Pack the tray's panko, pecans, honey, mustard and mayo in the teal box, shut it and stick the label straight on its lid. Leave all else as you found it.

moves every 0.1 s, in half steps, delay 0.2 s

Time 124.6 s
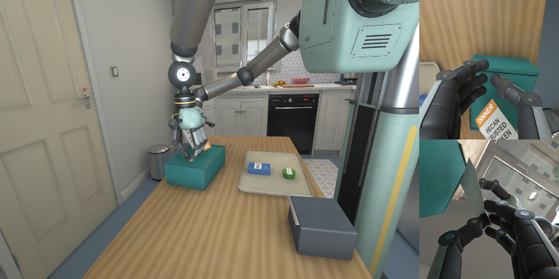C518 R485546428506510401556417495000t500492644i523501646m500507647r477499645e550506527 L483560393502600499407502538003t500511645i523491647m500490646r477490646e510443340

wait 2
L502500498
R504498498
L502498498
R502498498
L502498498
hold
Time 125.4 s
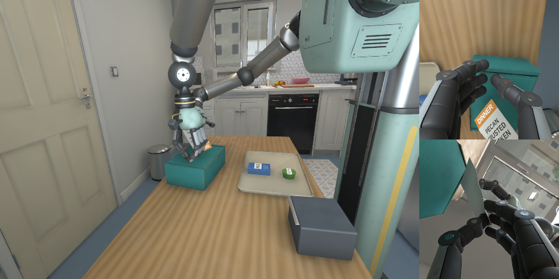C518 R485546428506510401556417495000t500492644i523501646m500507647r477499645e550506527 L483560393502600499407502538003t500511645i523491647m500490646r477490646e510443340

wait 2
R502496500e498506504 L502496500e502504502
Re500512508 Le502506500
Re500518506 Le504510498
Re500520506 Le504510496
Re500526506 Le504514496
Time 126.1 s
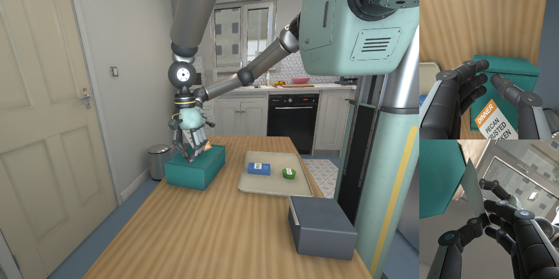C518 R485546428506510401556417495000t500492644i523501646m500507647r477499645e550509529 L483560393502600499407502538003t500511645i523491647m500490646r477490646e511444340

Re500528508 Le506514496
R502496498e502530508 Le506516496
Re500532508 Le508516496
Re500532508 Le508518496
Re500532506 L502498498e508520496
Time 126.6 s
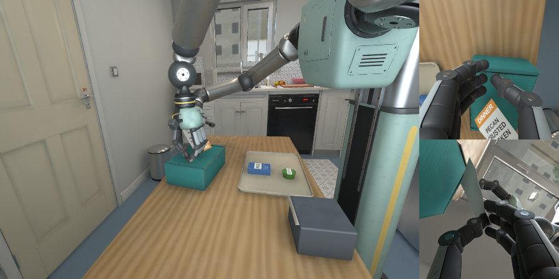C518 R485546428505510401556417495000t500492644i523501646m500507647r477499645e551517532 L483560393502600499407502538003t500511645i523491647m500490646r477490646e513448338

Re500530506 Le508518496
Re498530506 Le508518498
Re498530504 Le508518500
Re498528502 Le506516500
Re498524502 Le506516500
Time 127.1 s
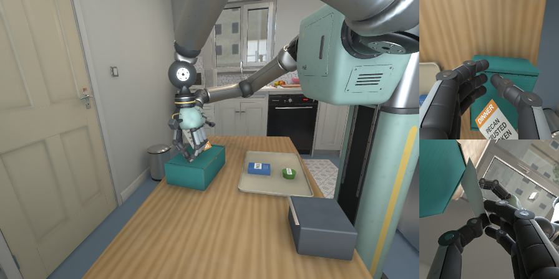C518 R485546428506510401556417494000t500492644i523501646m500507647r477499645e552525534 L483560393502600499407502538003t500511645i523491647m500490646r477490646e516453336

Re498520502 Le504516500
R500500498e498516502 L502500500e504512500
Re498512500 Le502512502
R502500500 L502500498
hold
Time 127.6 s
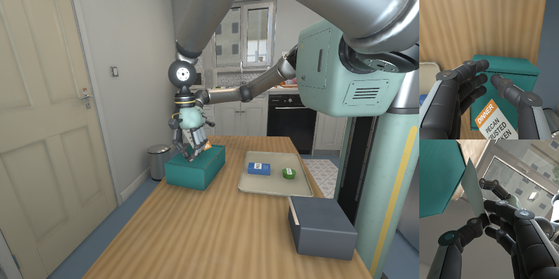C518 R485546428506510401556417495000t500492644i523501646m500507647r477499645e552531535 L483560393502600499407502538003t500511645i523491647m500490646r477490646e517456336

hold
hold
hold
R504502498498494502500
R504504496498488502500
R504506494498478504500
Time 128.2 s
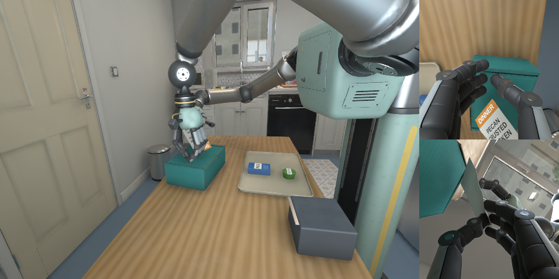C518 R485546428506510401556417495000t500492644i523501646m500507647r477499645e551530535 L483560393502600499407502538003t500511645i523491647m500490646r477490646e517456335

R506508494498470506500
R508510492496468506500i500497498m500493497
R508512492496466506500
R506514494496466506500
R498518498498470506500
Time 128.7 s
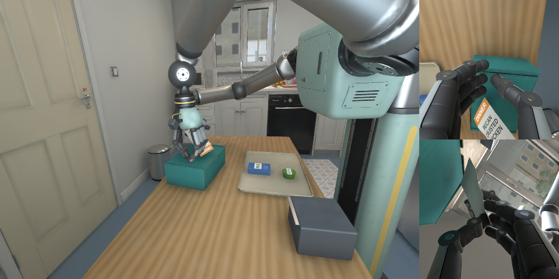C518 R487549427530507405558420512000t500492644i523500645m500507647r477499645e536521525 L483560393502600499407502538003t500511645i523491647m500490646r477490646e517456336

R484530504500482504500t500504498i500498499
R472540510t500505498
R478538512500498500500
R484528508t500504498
R492516504
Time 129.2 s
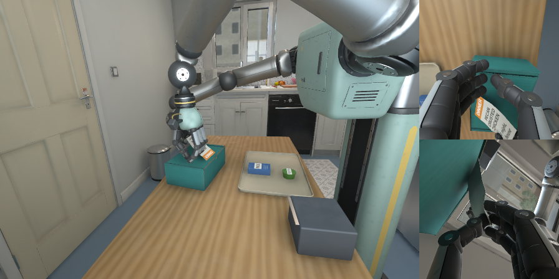C518 R483557428546507411558422524000t500492644i523500645m500507647r477499645e523510508 L483560393502600499407502538003t500511645i523491647m500490646r477490646e517456335

hold
hold
hold
R502498498500496500500
R498498496500492500500
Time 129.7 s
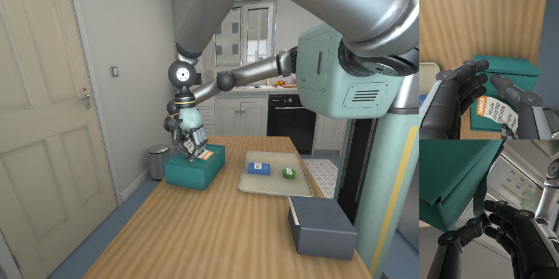C518 R481560429546507412558422524000t500492644i523500645m500507647r477499645e522511506 L483560393502600499407502538003t500511645i523491647m500490646r477490646e517456335

R496498494502490500500
R498498496500492500500
R500498498500494500500
hold
hold
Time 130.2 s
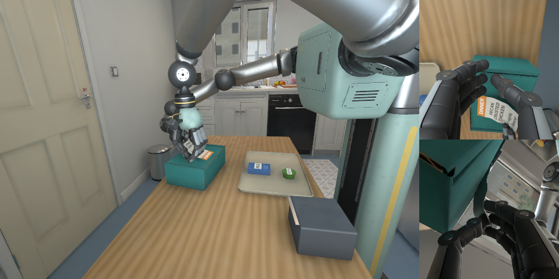C518 R480560429552507415556422528000t500492644i523500645m500507647r477499645e519509498 L483560393502600499407502538003t500511645i523491647m500490646r477490646e517456335

Ri500499500
hold
hold
L510500516502500506500
L520500536506500514500
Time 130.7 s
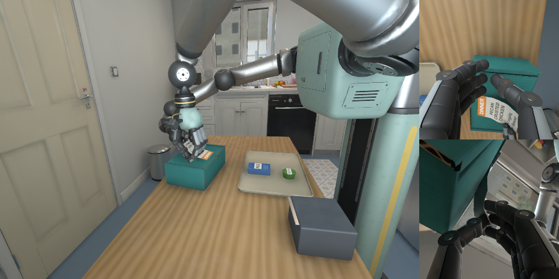C518 R480560429553507415555422528000t500492644i523501645m500506647r477499645e519509498 L483560393502600499407502538003t500511645i523491647m500490646r477490646e517456335

L533500560508502522500
L539500576510502530500
R504498500 L543504582512500530500e492500534
R506498500 L539510574512500528500i500499500e490502542
R506498498 L526520550508500520500
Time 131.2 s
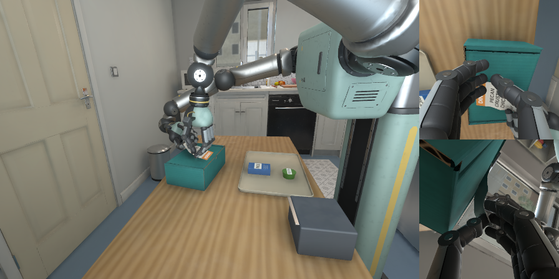C518 R480560429553507415555422528000t500492644i523501645m500506647r477499645e519509498 L490561407483598506409482538003t500511645i523491647m500490646r477490646e516456340

R506498498t500503499m500495498 L514528526506500510500
R506498498t500501500i500499500m500498499 L506532510
R506498498t500499500i500501500m500501500 L504530502
Rr500501500 L502518500
R504498500t500499500i500502500m500501500r500502500 Lm500499501r500499501
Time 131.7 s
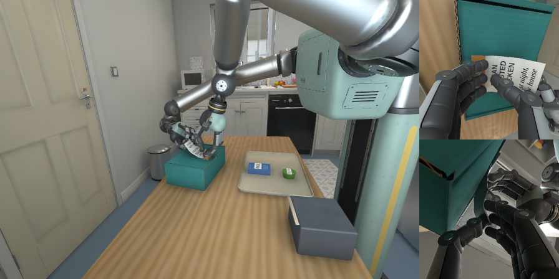C518 R481560428553507415555422528000t500491645i523501646m500507647r477499645e519509499 L494567418471595512412469536003t500511645i523490646m500490646r477490646e514460346

Rt500498500i500502500m500501500 Lm500498502r500498502
Rt500496500i500504500m500503500r500504500 Li500496502m500497502r500497502
Rt500491500i500509500m500507500r500510501 Lr500496502
Rt500488500i500512501m500508500r500514502 Lm500495502r500495502
Rt500488500 Li500495503m500495503r500495503
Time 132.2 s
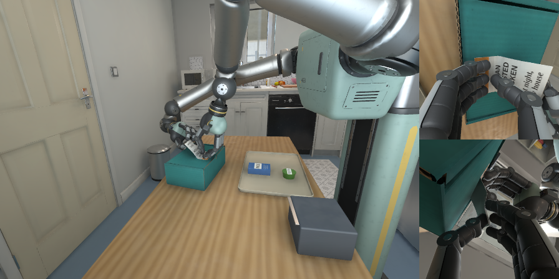C518 R481560428553507415555422528002t500489644i523504645m500509647r477502644e519509499 L494568417471595512412469536001t500511645i523493645m500493645r477493645e513460346

Rt500490500i500507501r500508501 Li500494503m500494503
Rt500492501 Li500494503r500494503
Li500494503m500494503
R500496498t500497501 Li500493503m500494503r500494503
Rt500500501r500501500
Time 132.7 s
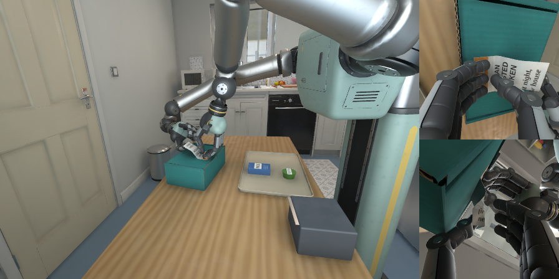C518 R481560428553507415555422528023t500476645i523515647m500516647r477515646e519509499 L494568418471595512412469536002t500511645i523492646m500492646r477492646e513460346

Rt500502500 Li500493503m500493503r500493503
R500496502t500503500 Li500493503
R496496504t500504500
R488496506t500504500 Li500492503
R478496508t500504500 Lm500493503r500493502
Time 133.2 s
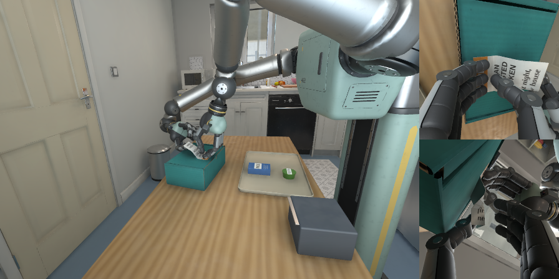C518 R481559429553507415555422528023t500476645i523516647m500516647r477516646e519509499 L494567418471595512412469536002t500511645i523491646m500491646r477491647e514460346

R470494510
R464494516t500503499 Lm500492503r500492502
R466490514
R468484514i500501500m500501500r500501500e500522464 Li500491503
R488484520t500497500i500505500m500504500r500505500e502502510 L504502498498500494500
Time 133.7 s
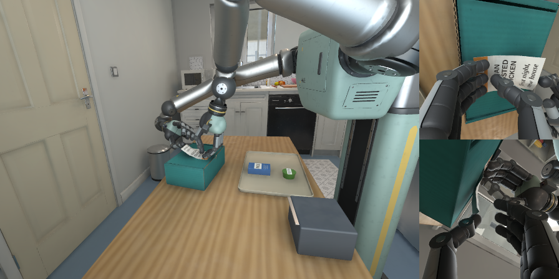C518 R473558432553507415555422528018t500480645i523516647m500516647r477516646e518511489 L494567418471595512412468536002t500511645i523491646m500491646r477490646e513460346

R518488532t500493500i500508500m500508500r500508500e507480564 L500488500494502488500r500493503
R544486544t500490500i500511500m500510500r500511500 L482484506490502480500m500492502
R562482549t500489500i500511500m500511500r500511500 L460484516488500472500i500499500m500498500r500501500
R570484551 L460498518488500470500i500505498m500504498r500505498
R574484553 L476520510490500472500i500506498m500506498r500506498
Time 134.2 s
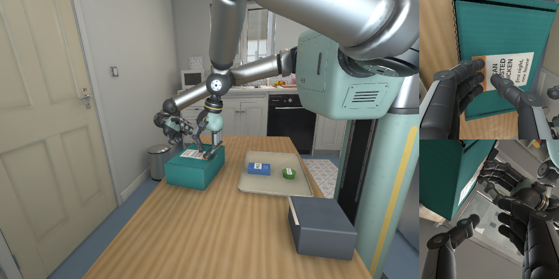C518 R475555440553507415555422528032t500474645i523524647m500524647r477524646e521505507 L491565419482598507410481538010t500511645i523483649m500484649r477484649e513459351

R574484547 L490524502492500480500i500505498
R570484539 L498514500i500503499m500503499
R558490531500500500500 L498504498t500501500
R542492522 L496492500m500503500r500502500
R526494512 L482484506m500502500
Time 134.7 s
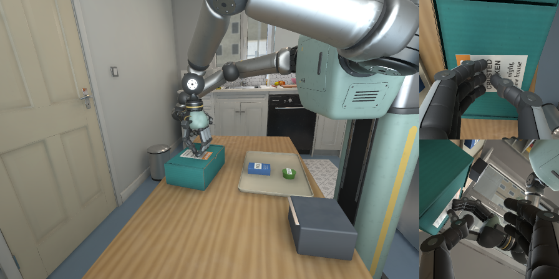C518 R495551453552507415556422528045t500468645i523530647m500530647r477530646e534499530 L487567421500600500408500539004t500511644i523489647m500488647r477489647e512463358

L464480514m500501500
L466496512
L480518506
L494524502r500499500
L500512498e498506508
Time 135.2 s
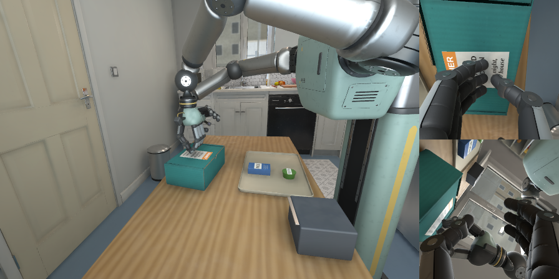C518 R499550456552507415556422528045t500468645i523530647m500530647r477530646e536498533 L480566424500600500408500539003t500512645i523490647m500491647r477491647e511464363

L502504498t500501501m500499500e500500506
L502490498t500502501i500499500e502494504
L502462498t500506501i500496500m500494500r500494500e508478498
L502432498t500509501i500492500m500492500r500492500
L504422496t500511500i500490500m500490500r500489500
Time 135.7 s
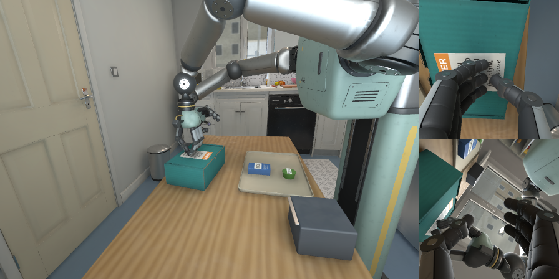C518 R499550456552507415556422528045t500468645i523530647m500530647r477530646e536498533 L479566424500600500408500539004t500512645i523490647m500490647r477490647e512461363

L504428496t500511500i500488500m500489500r500489500
L502442498t500512500i500488500m500488500r500488500
L500462498t500511500i500489500m500489500r500489500
L502480498
hold
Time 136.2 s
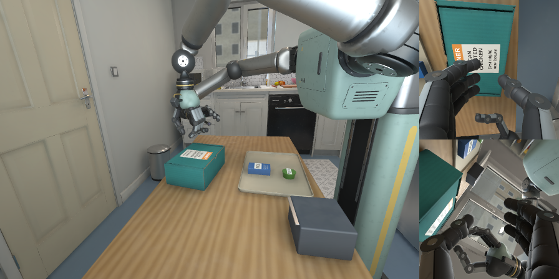C518 R499550456552507415556422528045t500468645i523530647m500530647r477530646e536498533 L479548424499600500408499539033t500526645i523475647m500475647r477475647e516452362

hold
hold
hold
hold
hold
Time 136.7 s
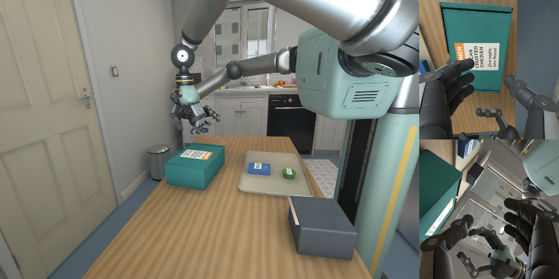C518 R499550455552507415556422528045t500468645i523530647m500530647r477530646e536498533 L479546424500600500408500539044t500532645i523470647m500470647r477469647e516451362

hold
hold
hold
hold
hold
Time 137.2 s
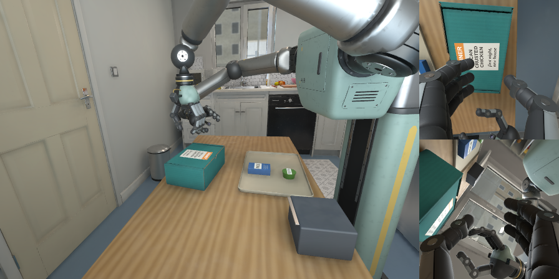C518 R499550455552507415556422528045t500468645i523530647m500530647r477530646e536498533 L479547424500600500408500539044t500532645i523470647m500470647r477469647e516451362

done
